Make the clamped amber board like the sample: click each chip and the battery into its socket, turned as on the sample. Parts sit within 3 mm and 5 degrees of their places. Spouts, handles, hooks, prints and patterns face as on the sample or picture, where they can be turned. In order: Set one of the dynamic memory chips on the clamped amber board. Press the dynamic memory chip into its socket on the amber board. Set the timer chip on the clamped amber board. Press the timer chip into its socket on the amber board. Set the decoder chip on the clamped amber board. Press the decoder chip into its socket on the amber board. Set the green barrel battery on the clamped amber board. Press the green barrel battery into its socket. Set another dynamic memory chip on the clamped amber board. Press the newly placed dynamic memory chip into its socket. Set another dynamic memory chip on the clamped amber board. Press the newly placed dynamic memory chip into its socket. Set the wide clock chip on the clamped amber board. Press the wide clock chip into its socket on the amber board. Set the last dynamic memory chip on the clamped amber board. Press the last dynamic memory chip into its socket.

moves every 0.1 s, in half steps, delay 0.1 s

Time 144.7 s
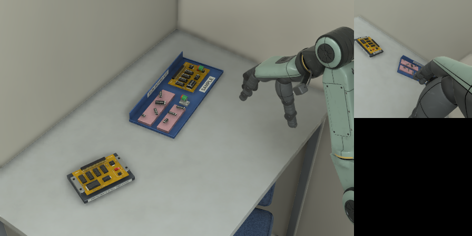C543 R556728501500600500427499568115t519487648i527625649m505626650r484626645e607742441

hold
B504500500
B514500500
B527500500
B539500500
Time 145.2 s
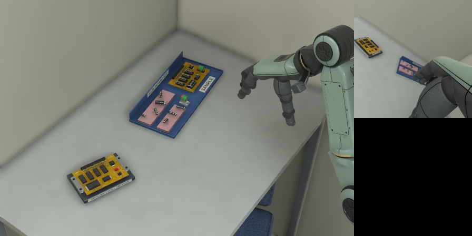C543 R554728503499600501427499568115t519487648i527625649m505626650r484626645e605742443

B548500500
B552500500
B551500500
B546500500
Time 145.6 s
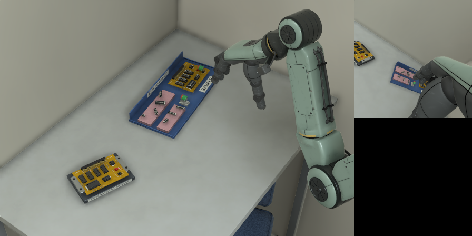C543 R537729518500600500427500568115t519487648i527625649m505626650r484626645e590742456

B538500500
B526500500
B513500500
hold
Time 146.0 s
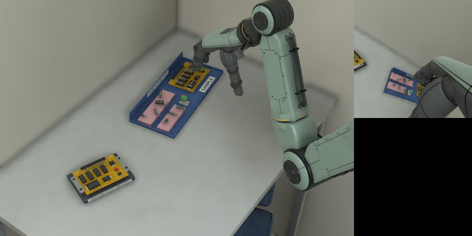C543 R526729529500600500427500568115t519487648i527625649m505626650r484626645e578741468

hold
hold
hold
hold
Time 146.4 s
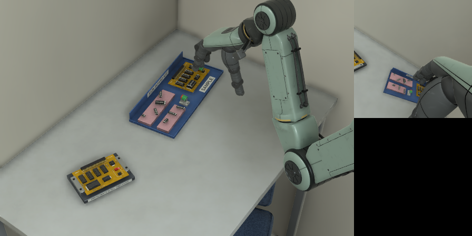C543 R528728528499600501427499568115t519487648i527625649m505626650r484626645e577741468

hold
Ri498500500m500489500r500496501
Ri496500500m500459491r500473498
Ri494500499m502435465r501432476
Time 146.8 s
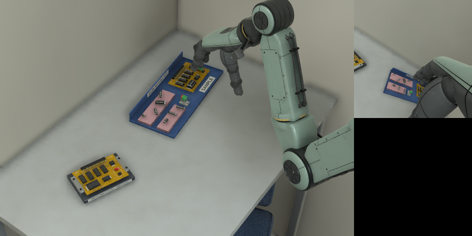C543 R527728528500600500427499568115t519487648i526625649m505619650r484624646e577742468

Ri494500499m503442446r502429446
Rm504468455r503454439
Rm502493476r502487458
Rm500497492r501501485
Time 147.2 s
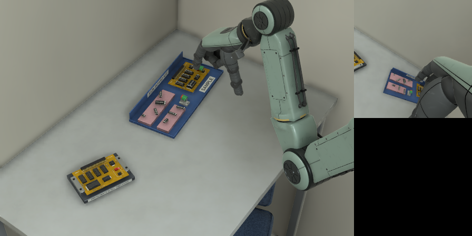C543 R527729528500600500427499568083t519487647i520625648m508553597r486548589e577742468

Rm500499494r500500495
Ri500496501m500499496r500500498
R496506505496506501500t500504501i500489502
R494512509492512503500t500507501i500487502
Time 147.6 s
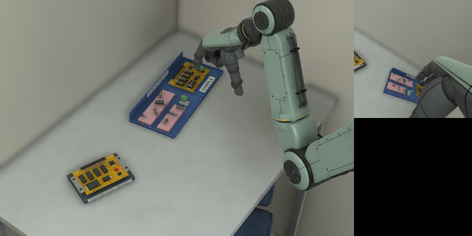C543 R527729528499600500427500569082t519487647i520623649m508552590r486548580e577742468

R491518514488520504500t500510501i500487501
R489524518485526506500t500511500i500489500
R486530525482530509500t500511500i500489498
R484536529479536508500t500511500i500489492
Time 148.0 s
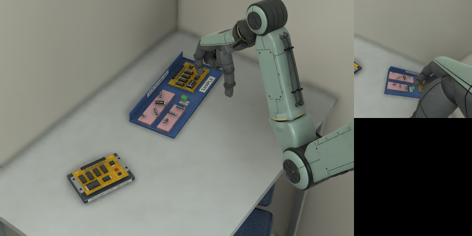C543 R525733531495599490440505579061t520499649i520606650m508552590r486548580e577741469

R482542533476542508500t500510500i501490487
R483548537476548508500t500510495i502491483
R484556539476552508500t500511487i502491488
R484560542477556509500t501510484i502491494
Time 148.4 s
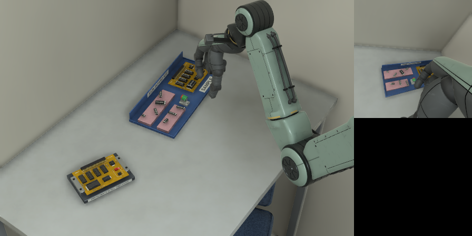C543 R520743538483595475468519593040t520513647i521591634m508552590r486548580e577740470

R488564541479558508500t502509484i501496498
R491564539479556505500t502509491i501497499
R495562534481552504500t501508497
R498558531485548503500t500504502i501493498m500500498r500500498
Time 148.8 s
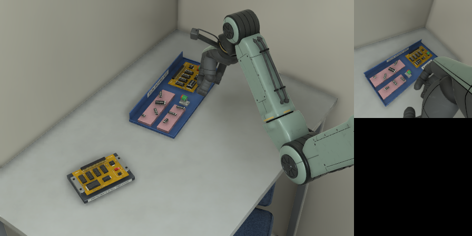C543 R517757547466589469507535593025t522525629i523585630m508552590r486548580e576740471

R500554527488544501500t500497499i500499500m500500499r500500499
R502548523490540503500t500499499i499499501
R503544520491536502500t500503498i499502501m500500501r500500501
R505540516493532500500t501508498i501493498m500500499r500500499
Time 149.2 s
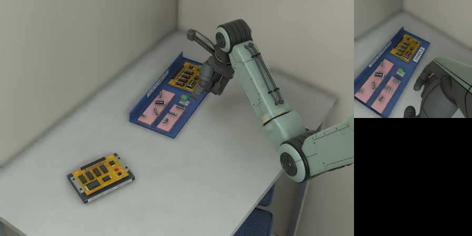C543 R517768553454585473535545582023t522526629i523583630m508552589r486548579e576739472

R504532512496526501500t500500499i500499500m499500500r501500500
R504528509497520500500t500500501i500501500m500500501r500500501
R502518506497512500500t500499501m500500501r500500501
hold
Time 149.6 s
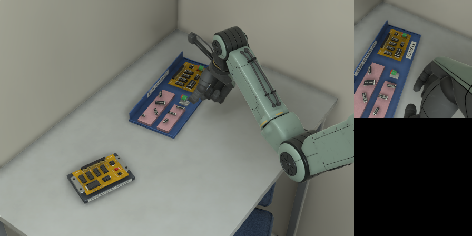C543 R517775556450584478549548573019t522529629i523581630m508552589r487548579e575739472

R500500500500502500500
hold
hold
B503500506
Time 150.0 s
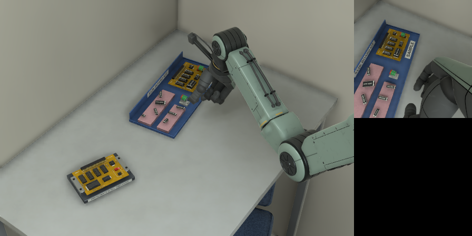C543 R517776556449583479550549572018t522530629i523582630m508552589r487548580e575739472

B509500518
B515500530
B516500532
B511500522
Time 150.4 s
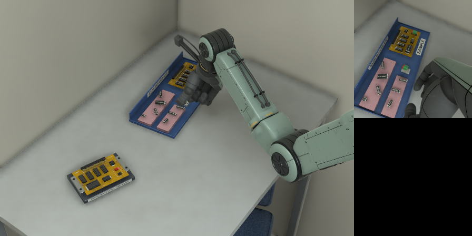C543 R505775552451583476545549575018t522530629i523582630m508552589r487548580e570739472

hold
hold
hold
hold
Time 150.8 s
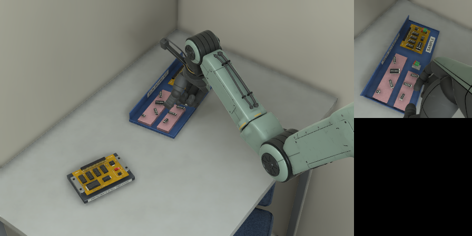C543 R500775550452584474543548576018t522530629i523582630m508552589r487548580e565739472

hold
hold
hold
hold
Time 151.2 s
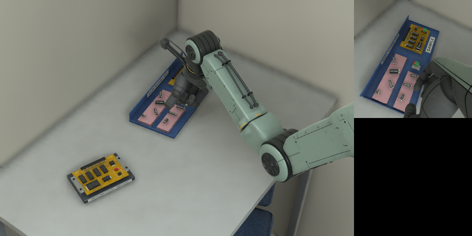C543 R500776551452584474543549576018t522530629i523582630m508552589r487548580e565739472

hold
hold
R497502502502494499500
R498504504503486498500
